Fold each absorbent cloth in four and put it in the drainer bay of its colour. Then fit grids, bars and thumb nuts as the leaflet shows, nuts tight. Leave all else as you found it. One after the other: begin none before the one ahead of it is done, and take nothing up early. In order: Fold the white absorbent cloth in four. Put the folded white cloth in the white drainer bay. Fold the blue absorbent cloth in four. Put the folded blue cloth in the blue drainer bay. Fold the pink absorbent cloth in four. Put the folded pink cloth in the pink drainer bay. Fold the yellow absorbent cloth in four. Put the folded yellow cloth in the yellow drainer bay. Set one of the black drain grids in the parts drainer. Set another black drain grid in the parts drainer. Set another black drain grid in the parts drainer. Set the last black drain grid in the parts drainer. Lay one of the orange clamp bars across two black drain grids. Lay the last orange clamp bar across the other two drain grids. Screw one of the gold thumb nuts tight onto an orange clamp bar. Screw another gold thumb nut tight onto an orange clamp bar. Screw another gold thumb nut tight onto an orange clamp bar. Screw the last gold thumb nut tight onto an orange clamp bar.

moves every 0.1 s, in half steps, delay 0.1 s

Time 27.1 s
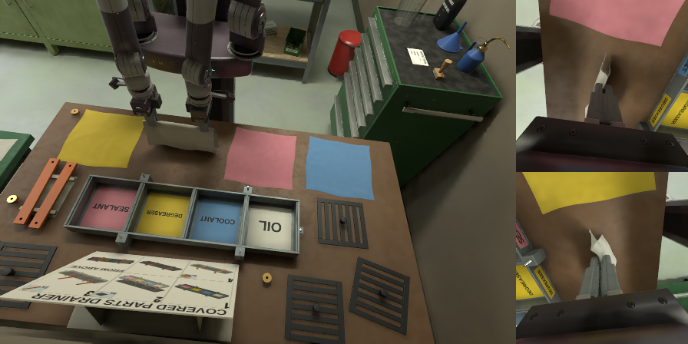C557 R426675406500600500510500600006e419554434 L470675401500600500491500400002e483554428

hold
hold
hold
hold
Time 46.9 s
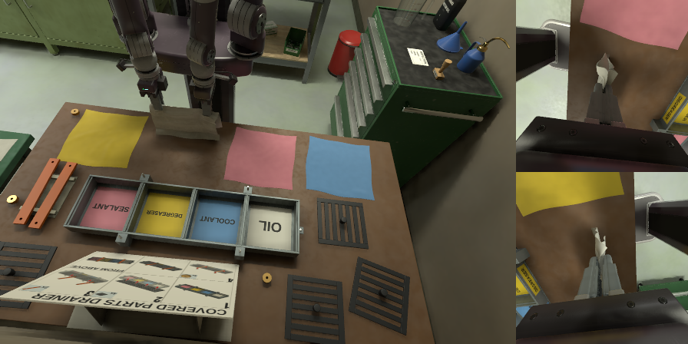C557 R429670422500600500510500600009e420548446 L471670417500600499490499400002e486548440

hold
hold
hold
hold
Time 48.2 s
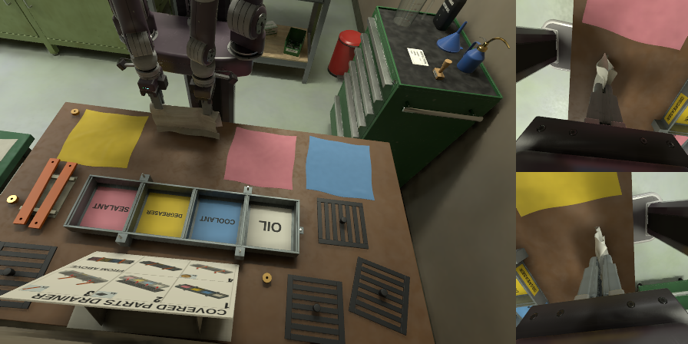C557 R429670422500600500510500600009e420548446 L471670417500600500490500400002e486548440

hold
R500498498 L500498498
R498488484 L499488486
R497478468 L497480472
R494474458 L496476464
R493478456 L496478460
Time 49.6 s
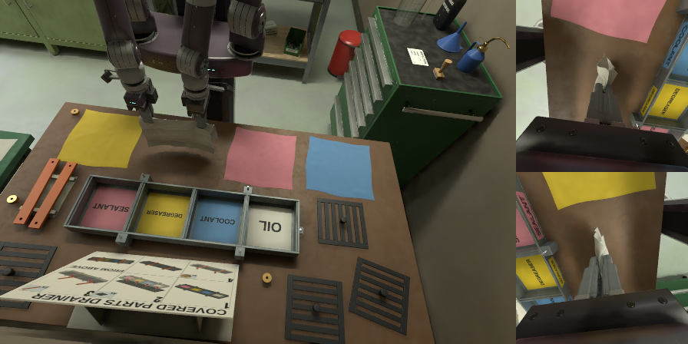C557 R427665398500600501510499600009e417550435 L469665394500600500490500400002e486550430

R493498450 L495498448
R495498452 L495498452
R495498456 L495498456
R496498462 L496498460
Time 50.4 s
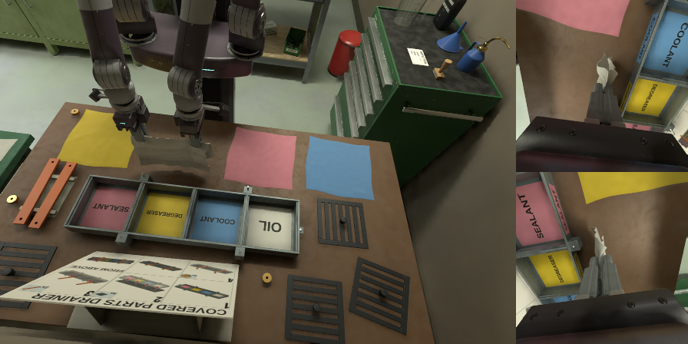C557 R425665380500600500510500600009e416556426 L467665376500600500490500400002e484556420

R500508500 L500508500
R501510510 L501510510
R502512522 L502512522
R503514528 L503514528
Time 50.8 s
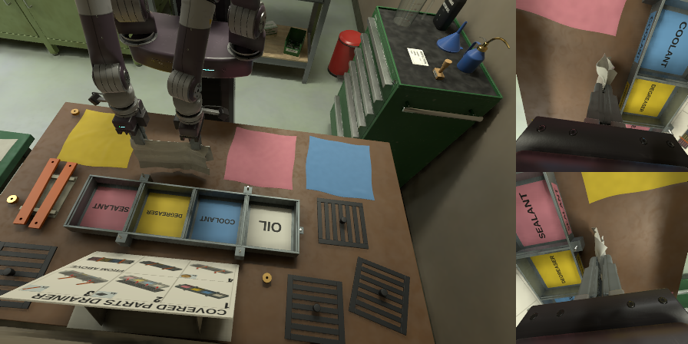C557 R425667380500600500510500600009e417556426 L467667376500600500490500400002e484557420

R503516532 L503516530
R503518532 L505518532
R503516532 L505516532
R503516532 L503516532
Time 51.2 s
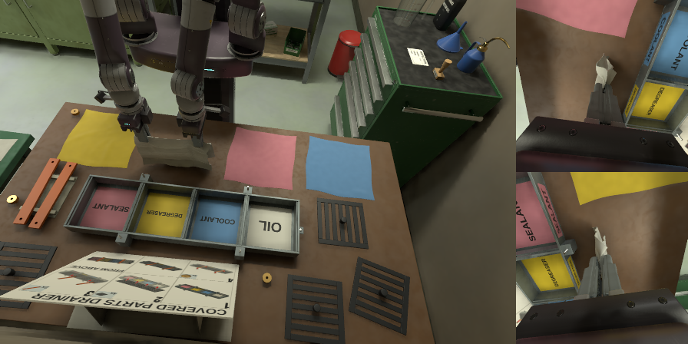C557 R425671386500600500510500600009e417556427 L468671382500600500490500400002e483557422

R504518534 L504518534
R504518534 L504518534
R504518534 L504518536
R504520534 L504518534
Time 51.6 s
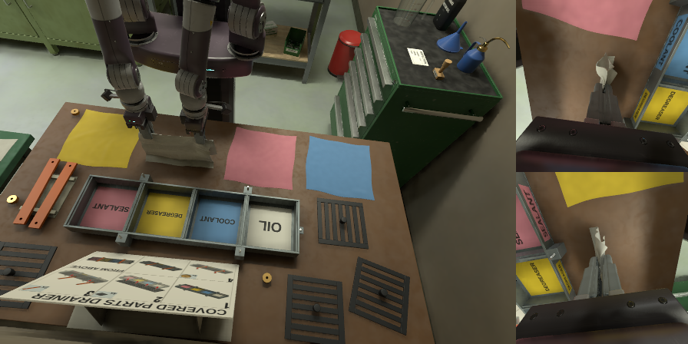C557 R426674393500600500510500600009e418557428 L468675388500600500490500400002e483557423

R506522534 L506522534
R506524534 L506524534
R504524534 L504524534
R504524534 L504524534
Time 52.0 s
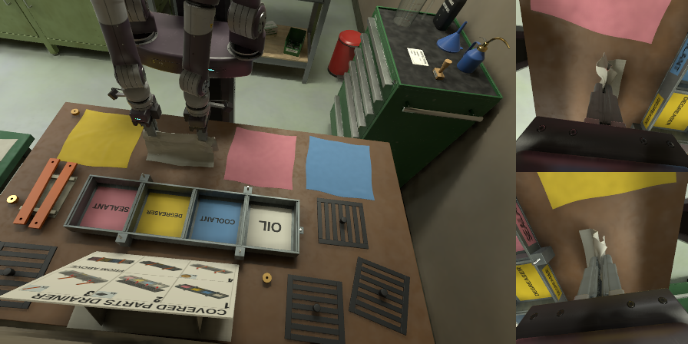C557 R427680400500600500510500600009e420559428 L469680395500600500490500400002e481559423

R504526534 L504524534
R503526532 L503524532
R503524532 L503524532
R503524532 L503524530
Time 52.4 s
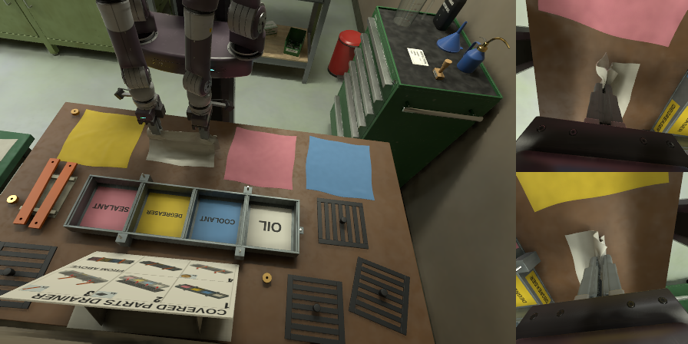C557 R427685406500600500510500600009e422561427 L470685402500600500490500400002e480562423

R503524532 L505524532
R503524532 L503524530
R503524528 L503524530
R503524526e508520501 L503524528e494510497
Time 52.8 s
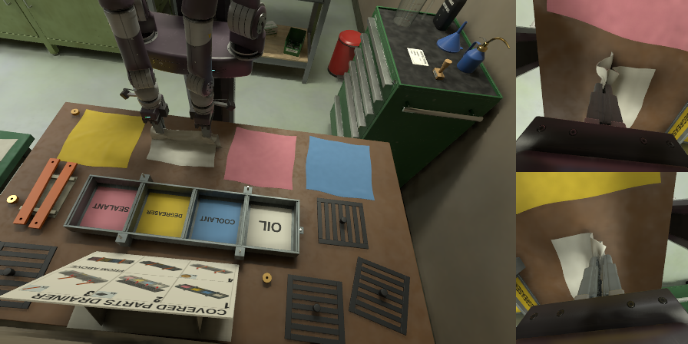C557 R428690412500600500510500600009e424565426 L470690408500600500490500400002e477565422

R505524526 L505526526
R503526528 L503526526
R503526526 L503526524
R503526524 L503526524
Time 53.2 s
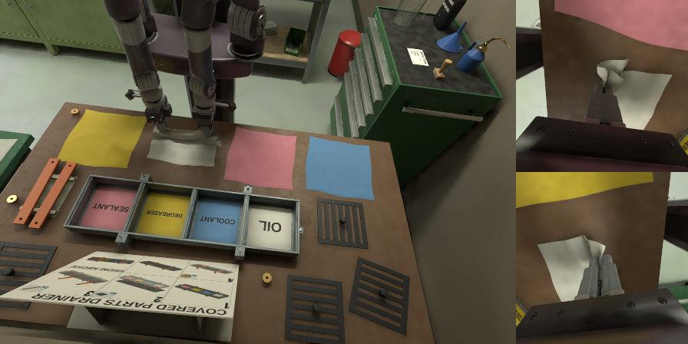C557 R428696417500600500510500600009e426570425 L471696413500600500490500400002e475570422

R502522520e512520485 L502522520
R502516516500500500514 L504516518500500500514
R501508512 L503508512500500500509
R501502508 L501502508498500500509
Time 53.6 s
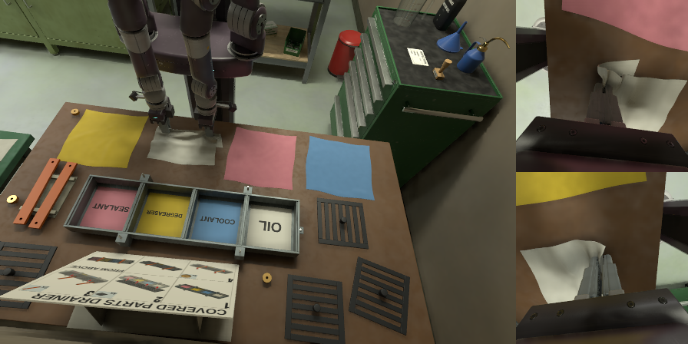C557 R429701421500600500510500600023e428573423 L471701417500600500490500400017e474573421

R501498506 Le522504540
R501500508 L501498508500500500512
R501500512 L501500512
R502498516500500500505 L502500516500500500503
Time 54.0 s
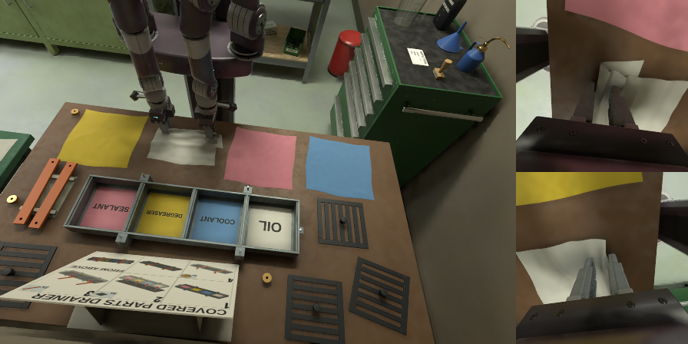C557 R429701422500600500510500600023e428573424 L471701418500600500490500400025e473573422

R502498520 L502498520
R502498522500500500506 L502496522
R502496520 L502496520
R501494514500500500506 L502496516500500500509
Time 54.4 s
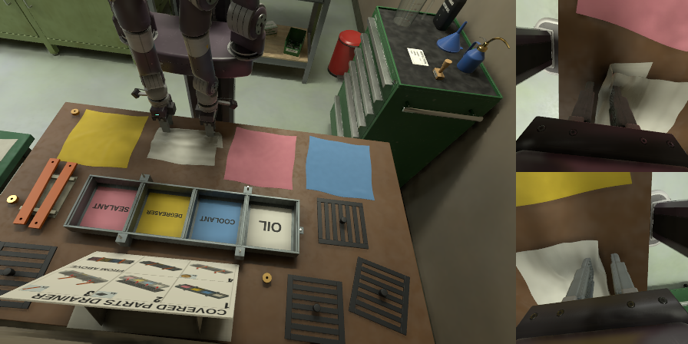C557 R429701426500600500510500600030e430573425 L472701422500600500490500400028e472573424

R501488508 L501488508
R500480502500500500507 L500478500500500500506
R500466496 L500466496
R499460494e493478509 L502462496e537468542
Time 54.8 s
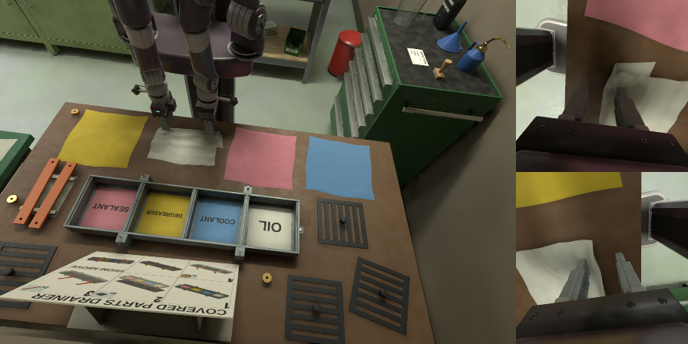C557 R429697427500600500510500600043e429569427 L472697423500600500490500400043e473569426

R500472498 L500472496e530480537
R500490502500500500500e495492511 Le512494515
hold
hold
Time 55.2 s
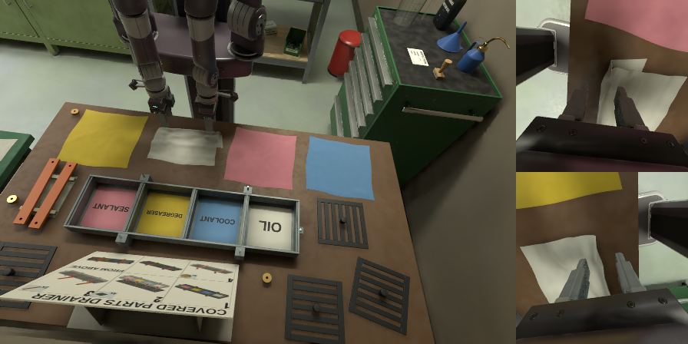C557 R429693426500600500510500600043e428566429 L472693422500600500490500400043e477566430

hold
hold
hold
R497512490500500500503 L499512486e492512477
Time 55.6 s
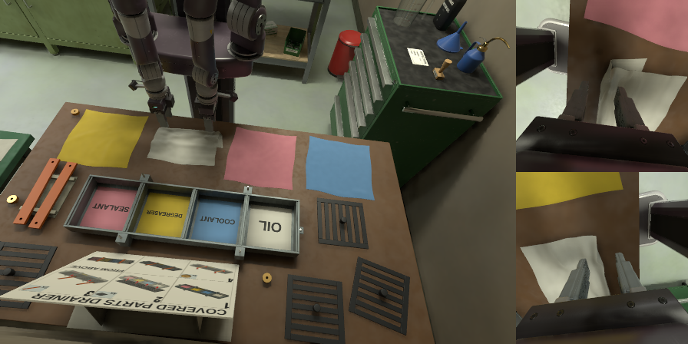C557 R429693426500600500510500600043e428566429 L472693422500600500490500400043e477566430

R494526477500500500496 L495526470500500500503e483526457
R491532469 L492534465e483534454
R493530473 L492532467
R496524484 L496524480498500500496
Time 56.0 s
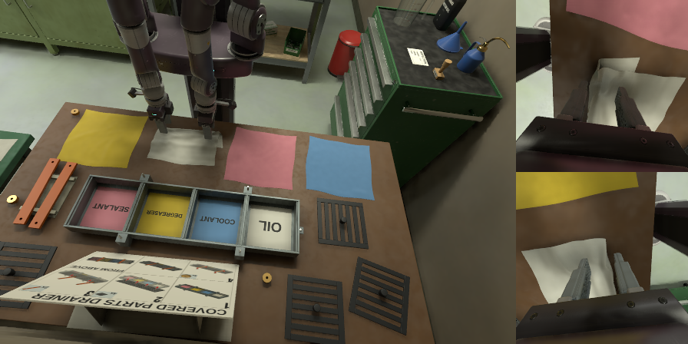C557 R428699421500600501510499600039e427572423 L471699415500600500490500400046e474572422

R500518496 L498518496
R500514504 L500516504
R500512504 L500514504500500500500
R500508502 L500508500
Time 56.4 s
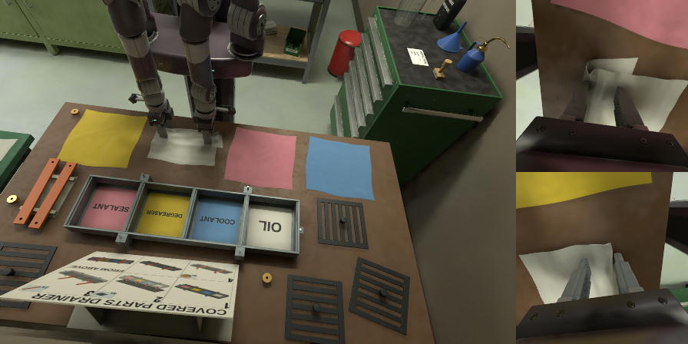C557 R428703420500600500510500600039e427575421 L470703414500600500490500400042e473576420

R500504500 L500504500
R500504500500500500494 L500504500500500500493
Le497504494
hold
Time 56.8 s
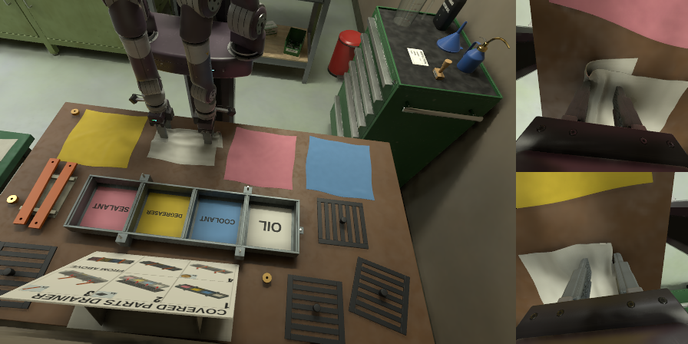C557 R428703420500600500510500600033e427576421 L470703414500600499490499400035e473576419

L500504502
R500504502500500500494 L500504502500500500494
hold
R500504504502500500494 L500504502500500500493
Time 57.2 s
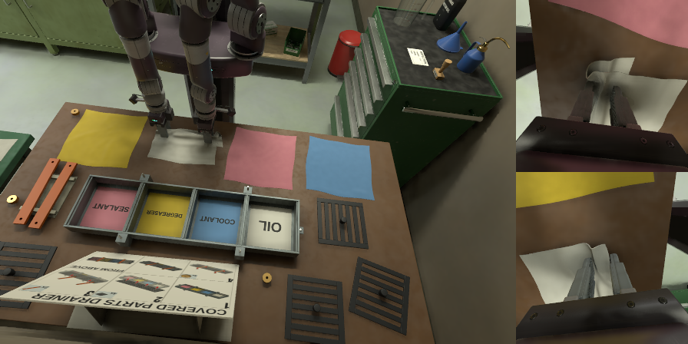C557 R428703420500600499510501600027e427576421 L470703414500600499490499400029e473576419

hold
R498504502502500500494 L500504502502500500494
hold
R500504504502500500493 L502506504500500500494
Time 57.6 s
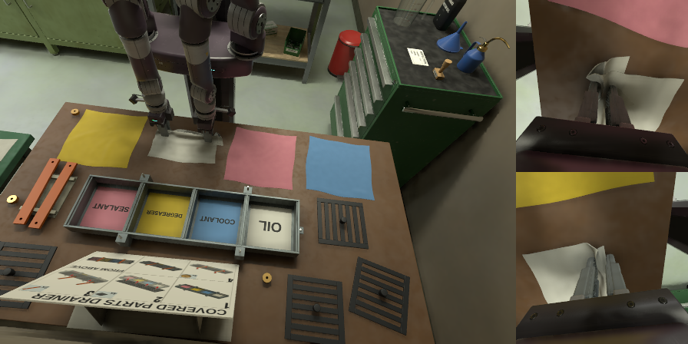C557 R428703420500600500510501600017e427576421 L470703414500600500490500400017e473576419

hold
R498506502500500500497 L502506504500500500495
L502506504502500500500
L502506502502500500495
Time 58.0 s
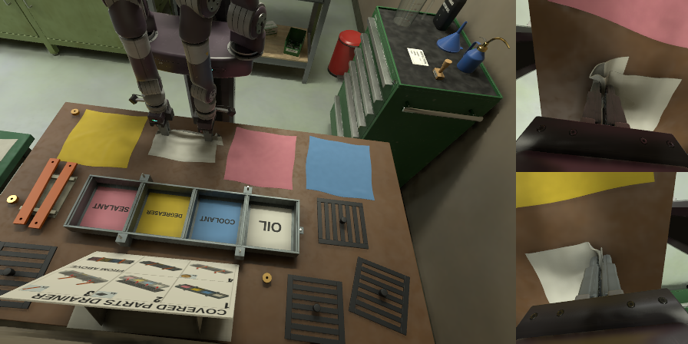C557 R428703420500600499509501600008e427576421 L470703414499600499490499400009e473576419

L502506502502500500495
hold
hold
hold
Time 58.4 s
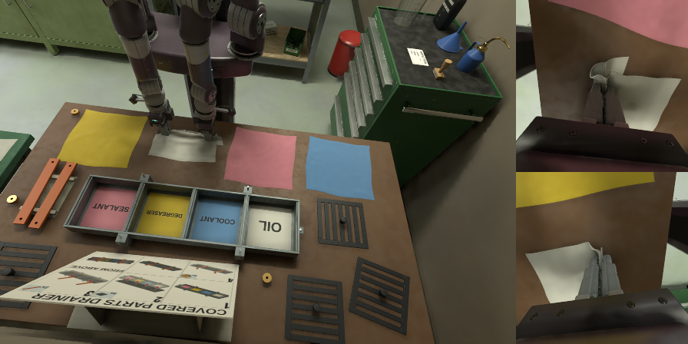C557 R428703420500600499510501600007e427576421 L470703414499600499490499400008e473576419

hold
hold
hold
hold
hold
hold
hold
hold
hold
hold
hold
hold
hold
hold
hold
hold
hold
hold
hold
hold
hold
hold
hold
hold
hold
hold
hold
hold
hold
R500506502
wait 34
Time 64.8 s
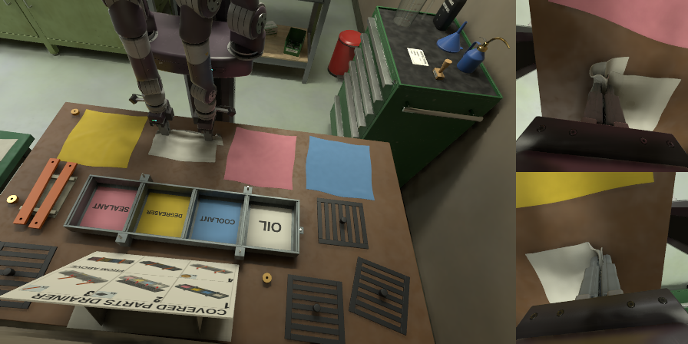C557 R428703420500600499510501600007e427576421 L470703414499600500490499400007e473576419

hold
hold
hold
hold
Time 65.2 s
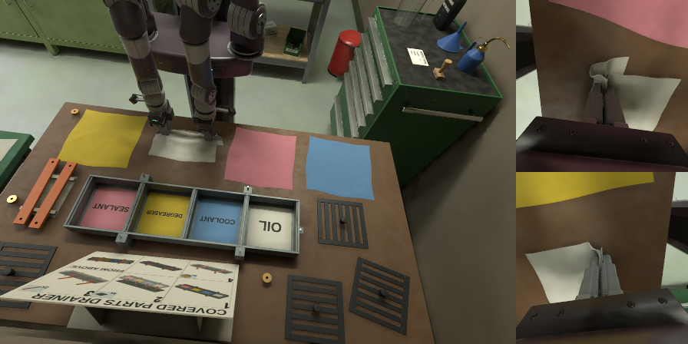C557 R428703420500600499510501600007e427576421 L470703414499600500490499400007e473576419

hold
hold
hold
hold
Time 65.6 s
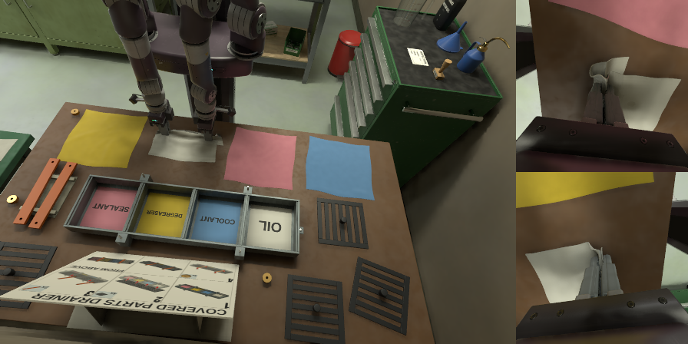C557 R428703420500600499510501600007e427576421 L470703414499600500490499400007e473576419

hold
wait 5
R500498502 L500498502
R500490502 L500490502
R500482502 L502480502
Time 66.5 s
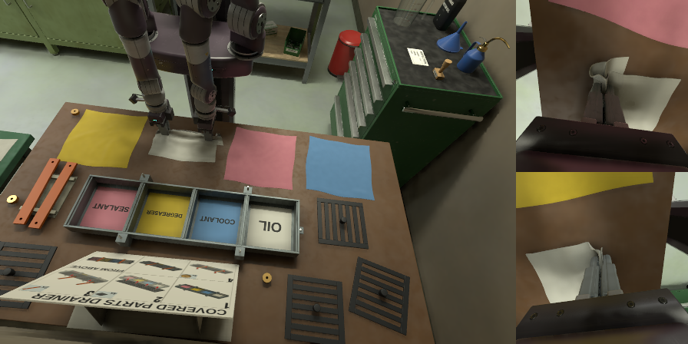C557 R428702420500600500510500600006e427575422 L470703414499600500490500400007e473575419

R500476502500500500495 L502474504
R500472504 L500470504
R500468502 L500468504
R500464502 L500464502
